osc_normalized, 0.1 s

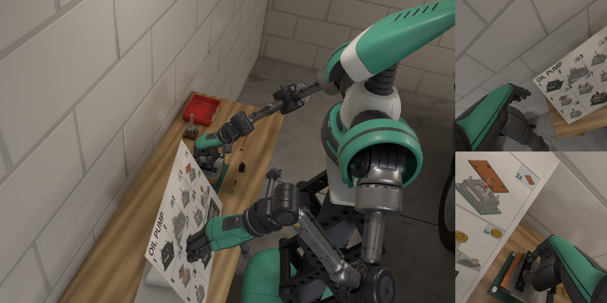R 457 -42 106, 0 0 -100, 98 -18 0, 7, tips 15 31 124, 16 61 125, 7 44 63, -10 42 56, -22 41 51. L 373 465 342, 0 0 -100, -100 0 0, 96, tips 15 12 123, 21 -106 124, 4 -106 125, -13 -107 122, -28 -104 102. Base. Camera 390 1023 1132, 0 -74 -67, -99 -9 11

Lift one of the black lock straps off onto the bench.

[0.038, -0.048, 0.032, 0.000, 0.000, 0.000, 1.00, 0.000, 0.000, 0.000, 0.000, 0.000, 0.000, 0.000, 0.000, 0.000, 0.000, 0.000, 0.000, 0.000, 0.000, 0.000, 0.000, 0.000, 0.000, 0.000, 0.000, 0.000, -1.00, 0.000, 0.000, 0.000, 0.000, 0.000, 0.000, 0.000, 0.000, 0.000, 0.000, 0.000, 0.000, 0.000, 0.000, 0.000, 0.000, 0.000, 0.000]
